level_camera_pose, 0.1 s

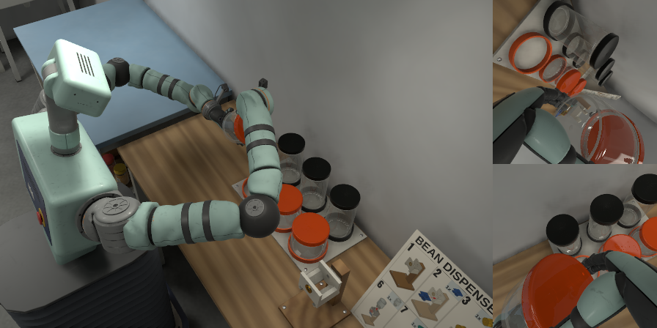R 11 894 952, -45 61 65, 66 72 -21, 81, tips 19 -18 100, 16 95 100, 2 93 104. L -24 934 1009, 46 -59 -66, -39 -81 44, 81, tips 9 9 103, 19 -96 99, 5 -96 102. Base. Camera 1173, 0 74 67, 100 0 0
R503724488455561565566572479081t500500500i500500500m500500500 L494734502546441434461419544081t500500500i500500500m500500500 B500500500

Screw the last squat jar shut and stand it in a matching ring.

R511720488459579545573558465081t500533505i499465505m502477501 L503734498543422454449437559077t497466500i499525505m502520502
